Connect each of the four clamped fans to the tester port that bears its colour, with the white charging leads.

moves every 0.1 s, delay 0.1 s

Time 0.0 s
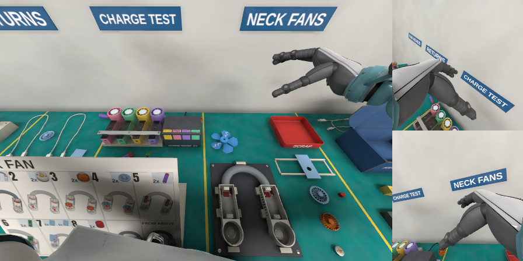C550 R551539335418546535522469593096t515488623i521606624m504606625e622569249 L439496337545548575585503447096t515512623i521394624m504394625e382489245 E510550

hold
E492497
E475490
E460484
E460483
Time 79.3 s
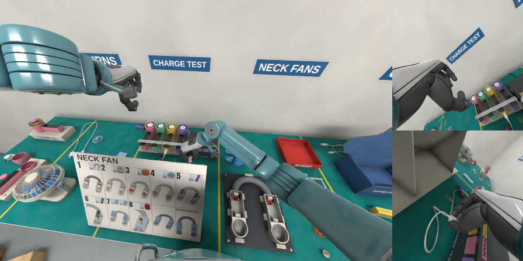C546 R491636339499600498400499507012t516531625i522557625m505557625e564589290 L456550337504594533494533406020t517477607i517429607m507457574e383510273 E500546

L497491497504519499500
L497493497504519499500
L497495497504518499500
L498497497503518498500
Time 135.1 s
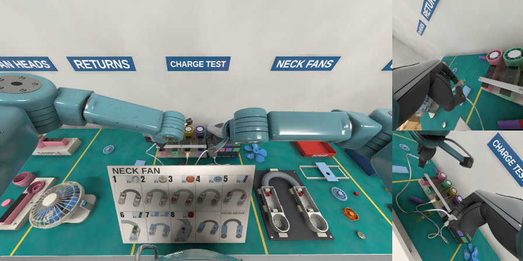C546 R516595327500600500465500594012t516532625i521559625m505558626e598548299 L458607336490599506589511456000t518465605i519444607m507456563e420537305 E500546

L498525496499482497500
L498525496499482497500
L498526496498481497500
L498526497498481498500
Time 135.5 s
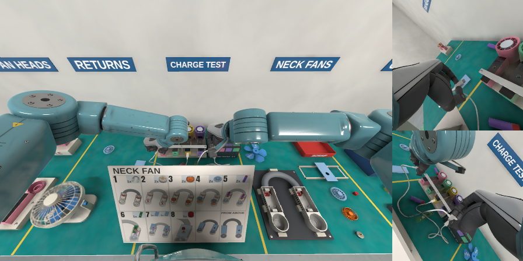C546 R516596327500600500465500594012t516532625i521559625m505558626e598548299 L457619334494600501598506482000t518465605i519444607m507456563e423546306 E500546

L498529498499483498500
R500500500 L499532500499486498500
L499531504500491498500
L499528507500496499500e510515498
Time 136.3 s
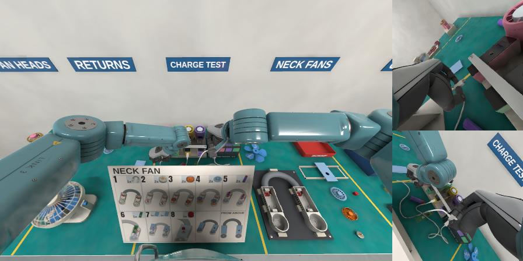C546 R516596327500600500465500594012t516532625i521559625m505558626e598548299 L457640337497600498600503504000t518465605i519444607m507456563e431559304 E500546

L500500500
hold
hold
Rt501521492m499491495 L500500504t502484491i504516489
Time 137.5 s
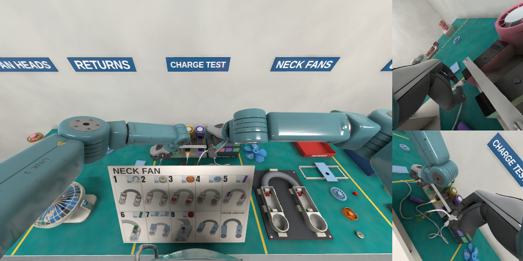C546 R516596327500600500465500594012t515532624i521559625m503558625e598548299 L456640340497600497600503504000t518465606i519444607m507455563e432559304 E500546

L500500503500497502500
L501500504
L501500504
L500500504
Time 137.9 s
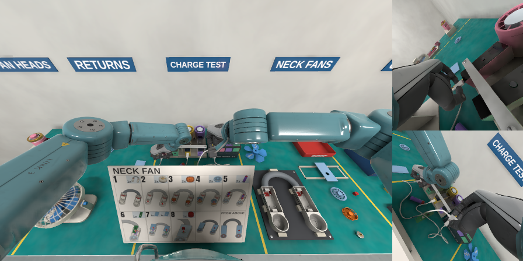C546 R516596327500600500465500594012t515532624i521559625m503558625e598548299 L457640341495600497600505506000t518465606i519444607m507455563e435560304 E500546

L500500505
hold
L500499503500500500500
hold
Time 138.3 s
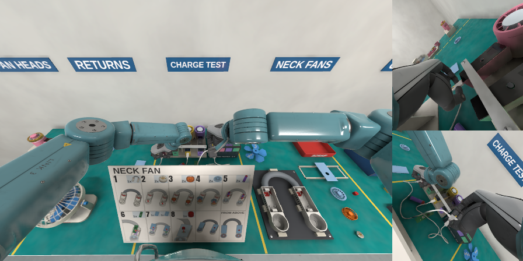C546 R516596327500600500465500594012t515532624i521559625m503558625e598548299 L457640342495600497600505506000t518465606i519444607m507455563e435560305 E500546

hold
L500500505
L500500507
hold
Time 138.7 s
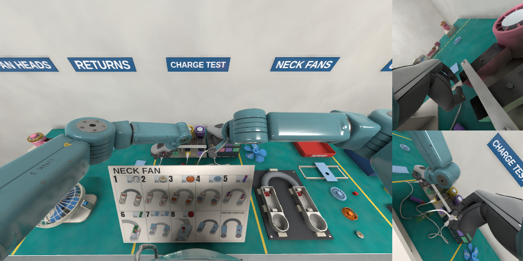C546 R516596327500600500465500594012t515532624i521559625m503558625e598548299 L456640343495600496600505506000t517464606i519444607m507455563e436560305 E500546

hold
hold
L500499502t504484492i503517489
L501499501t504487494i503514491
L501499501t504489495i502513492
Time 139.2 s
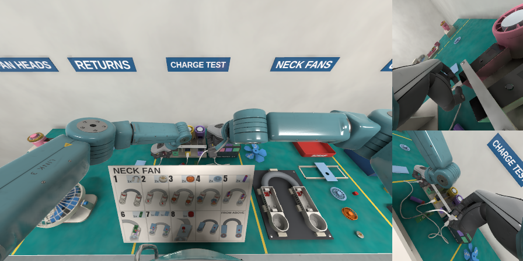C546 R516596327500600500465500594012t515532624i521559625m503558625e598548299 L456640342495600497600505506000t517465606i519444608m507455563e435560305 E500546

L501500501t503490496i502511494
Lt503491496i502510494
Lt502492496
Lt501494497i500508495
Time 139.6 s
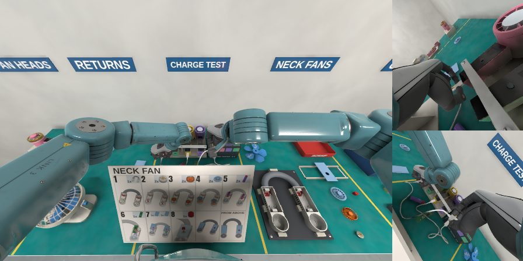C546 R516596327500600500465500594012t515532624i521559625m503558625e598548299 L457640342495600497600505506001t518465606i519444608m507455563e435560304 E500546

Lt501498499i501503499
Lt499500500i501500500
Lt500501500i501499500
Lt500502500i501498500
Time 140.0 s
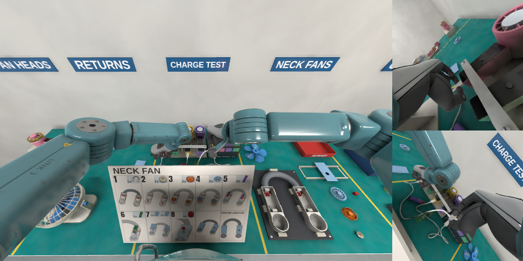C546 R516596327500600500465500594012t515532624i521559625m503558625e598548299 L457640342495600497600505506003t518466607i520442609m507455563e436560304 E500546

Lt501503499i501498499
Lt501504501i501497499
Rt500521493 Lt500503500
Lt499500500i499497500m500501503
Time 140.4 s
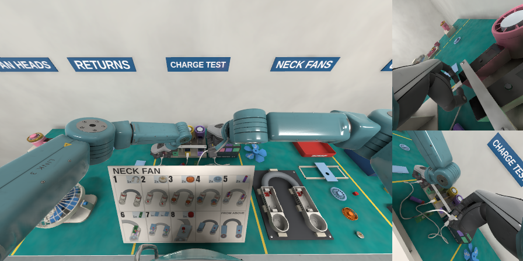C546 R516596327500600500465500594012t515532624i521559625m503558625e598548299 L457640342495600497600505506008t518470607i521440608m507455563e436560304 E500546

Li498498500m500501507
Lm500502507
Lt500499500i498500500m499501507
Li499500500m499500505
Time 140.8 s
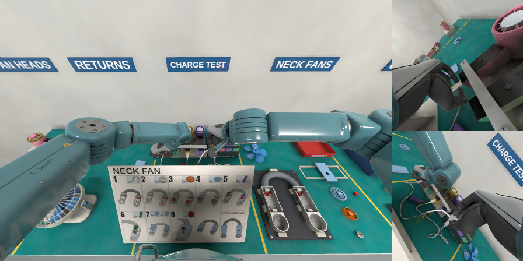C546 R516596327500600500465500594012t514532625i521559625m503558625e598548299 L457640342495600497600505506007t518469606i519437608m507457570e436560304 E500546

L500500499
L500500495
L499501491m500500501
L499502490
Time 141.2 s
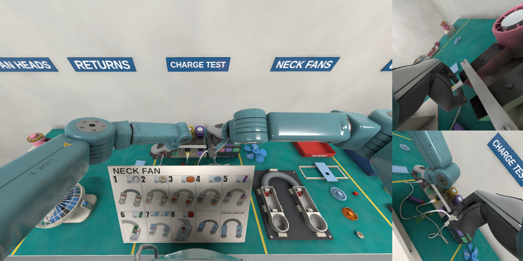C546 R516596327500600500465500594012t514532625i521559625m503558625e598548299 L457640341495600497600505506007t518469606i518437608m506456573e434560304 E500546

L500503492
hold
hold
hold
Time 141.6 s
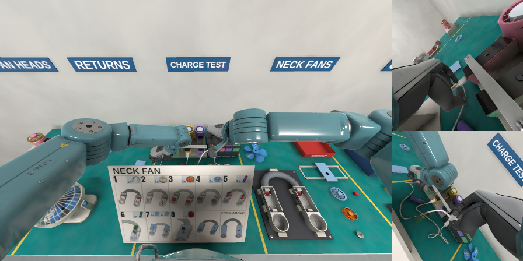C546 R516596327500600500465500594012t514532625i521559625m503558625e598548299 L457641338495600497600505506007t518469606i518437608m506457574e433561304 E500546

Lt500495500i500505500
Rt502521493m501491496 L500500499
Li500505500
Li501505500
Lt500499500i501505500
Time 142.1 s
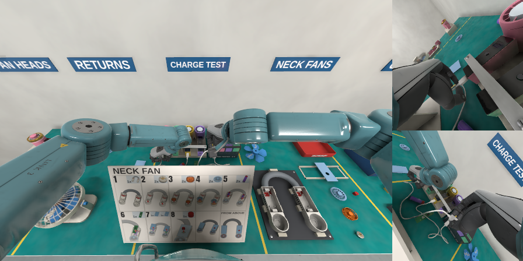C546 R516596327500600500465500594012t514532625i521559625m504558625e598548299 L457641338495600497600505506000t518464606i518442608m506457574e433561304 E500546

Lt500499500i501505500
Lt500498500i500505499
Lt500500499i500502498
Lt501495497i501506496m500500498
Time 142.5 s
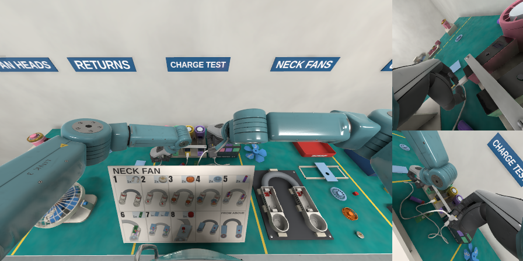C546 R516596327500600500465500594012t514532625i521559625m504558625e598548299 L457641338495600497600505506000t518464607i519446609m506457574e433561304 E500546

Lt501491495i502510494m500500497
Lt501490495i502510494m500500497
Lm500500497
Lm500500497
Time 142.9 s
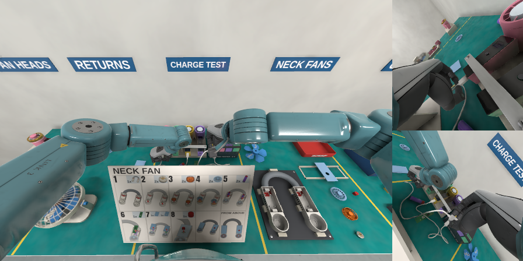C546 R516596327500600500465500594012t514532625i521559625m504558625e598548299 L456641338495600497600505506000t518462605i520448607m506457570e433561304 E500546

Lm500500497
Lm500500497
Rt503522493 L500500502
L500500503m500500497
L500500505
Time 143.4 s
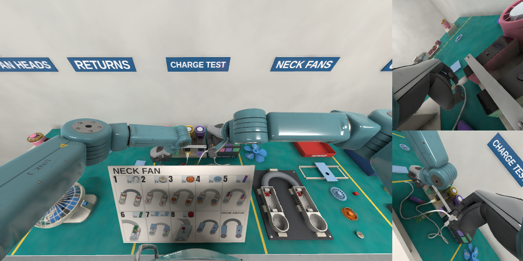C546 R516596327500600500465500594012t515532625i521559625m504558625e598548299 L456641338495600497600505506000t517462605i520447607m506457566e433561304 E500546

L500499506m500500497
L500499506
hold
Li501510494m500499499
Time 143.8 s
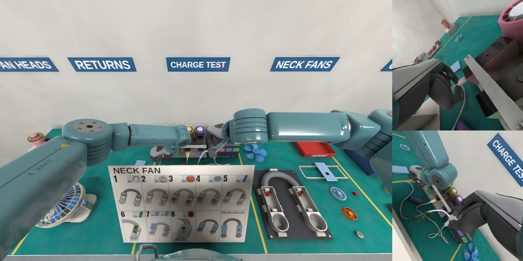C546 R516596327500600500465500594012t515532625i521559625m504558625e598548299 L456641339495600496600505506000t516461605i520447608m506457564e434561304 E500546

hold
hold
L502498507
L502498508
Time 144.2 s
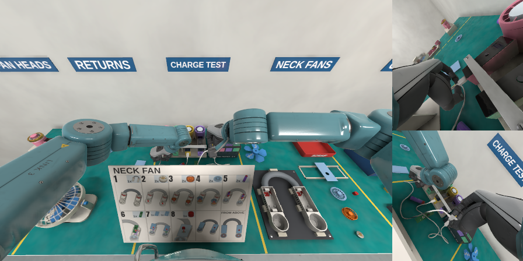C546 R516596327500600500465500594012t515532625i521559625m504558625e598548299 L456641339495600496600505507000t516461605i520447608m506456563e434561304 E500546

L502498508
hold
hold
L503497509
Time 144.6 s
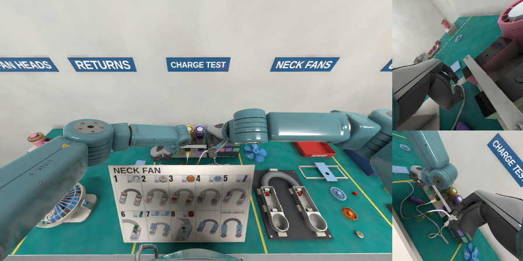C545 R516596327500600500465500594012t515532625i521559625m504558625e598548299 L456641340495600496600505507000t516461605i520447608m506456563e434561304 E500546

L503497510
L503497509
hold
hold
L501498505
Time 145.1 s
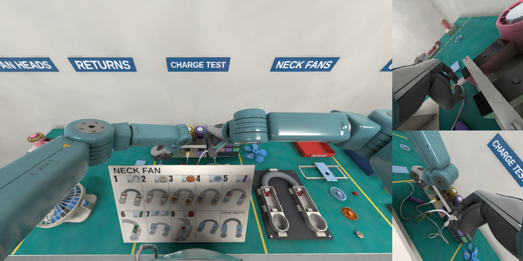C546 R516596327500600500465500594012t515532625i521559625m504558625e598548299 L457641340495600497600505507000t516461605i520447609m506456563e435561304 E500546

L501499502
L501499500
L500500498
hold
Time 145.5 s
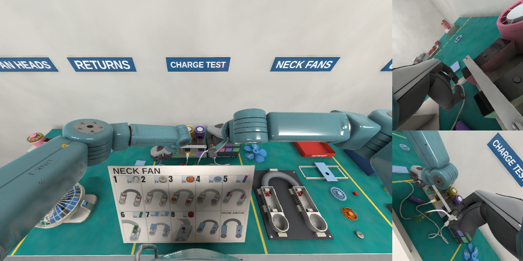C546 R516596327500600500465500594012t515532625i521559625m504558625e598548299 L457641339495600497600505506000t517461605i520447608m506456563e434561304 E500546

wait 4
L500499498
hold
hold
hold
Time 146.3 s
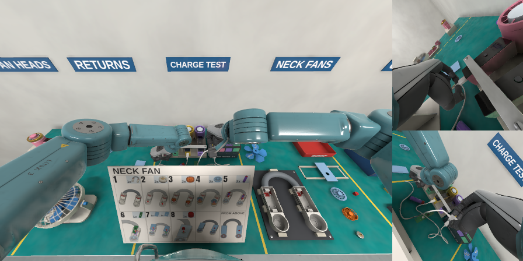C546 R516596327500600500465500594012t515532625i521559625m504558625e598548298 L457641339495600497600505506000t518461605i520448608m506456563e433561304 E500546

Lt501494497i501508494m500500501
Lt500502501i499499497m500501505
Lt499511502i498486500m500500506
Lt499513502i498482500m500501509
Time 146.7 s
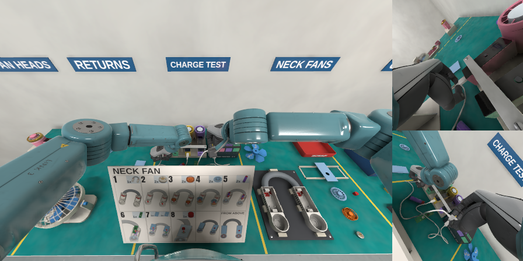C546 R516596327500600500465500594012t515532625i521559625m504558625e598548299 L457641339495600497600505506003t517466606i518441607m506456568e433561304 E500546

Lt499514502i498482501m500500507
Li499491500m500500505
Lt500504500i499498500
Lt500501499i500501500m500500501
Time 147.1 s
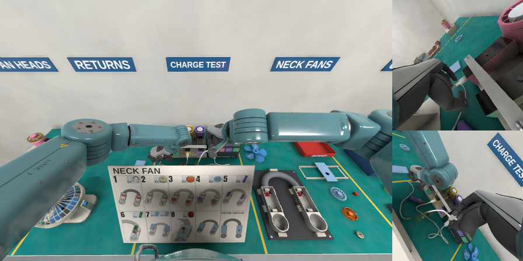C546 R516596327500600500465500594012t515532625i521559625m504558625e598548299 L457641339495600497600505506019t517477606i517429608m506457574e433561304 E500546

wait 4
L500501501
hold
hold
hold
L500491500
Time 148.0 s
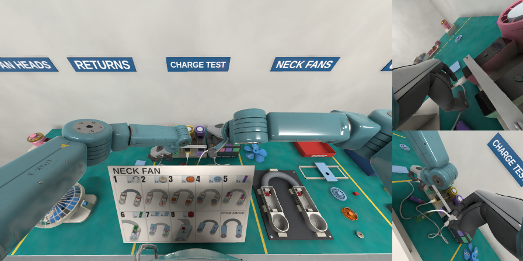C546 R516596327500600500465500594012t515532625i521559625m504558625e598548299 L456641339495600497600505506019t517477606i517429608m506457574e433561304 E500546

L500480500e495485504
L498467500500501500500
L496458501500503501500
R502501504500497500500 L490453503500507502500e481468503
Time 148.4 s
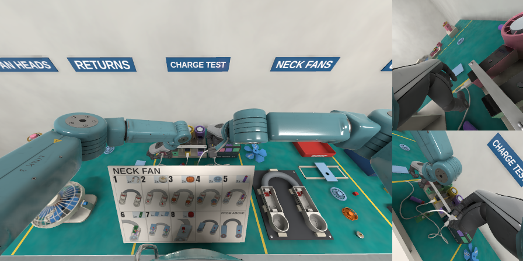C546 R516596327500600500465500594012t515532625i521559625m504558625e598548299 L456628339495600497600505504019t517477606i517429608m506457574e429553305 E500546

R504502510500494500500 L484452504500512502500e479458502
R507503516500489500500 L481454504500516503500e477457499
R509504521500486500500 L483457504500518503500e478463496
R511505523500483500500 L488464503501518503500
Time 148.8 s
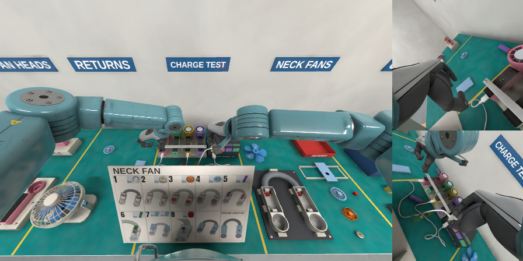C546 R518597332500600500454500589012t515532625i521559625m504558625e602548296 L449611341491600499599509486019t517477606i517429608m506457574e419536305 E500546

R511506523501482500500 L493471501502518503500
R510507519501481501500 L497475500502518503500
R509508515501481501500 L499477500502518503500
R508508510501482500500 L500479500502518503500
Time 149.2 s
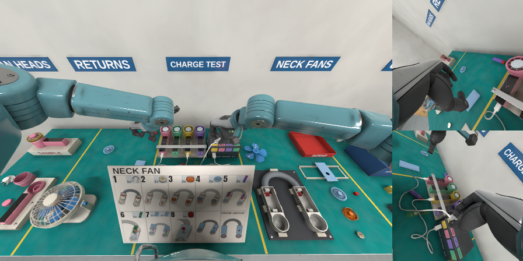C546 R522600341500600501430499571012t515532625i521559625m504558625e606547294 L446597341487599506589514458019t517477606i517429608m506457574e413527302 E500546

R506509505501482500500 L501479499503518502500
R505509501501481500500 L500478499503518502500e487481490
R505510500501481500500 L500478499503518502500
R505510499501481500500 L500479499502518503500
